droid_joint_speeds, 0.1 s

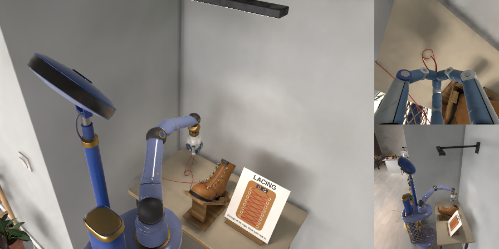R joints -43 60 -49 64 43 69 87, 636 202 975, 7 0 -100, 2 -100 1, 0, tips 0 -7 134, 5 4 134, -6 4 135. Torso joints 589. Base. Camera -517 -618 2174, 65 50 -57, 62 -79 2

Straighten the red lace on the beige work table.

[-0.13, -0.17, -0.07, 0.00, -0.08, 0.20, 0.12, 1.00, 0.000, 0.000, 0.000, 0.000, 0.000, 0.000, 0.000, 0.000, 0.000, -0.005, 0.000, 0.000, 0.00]
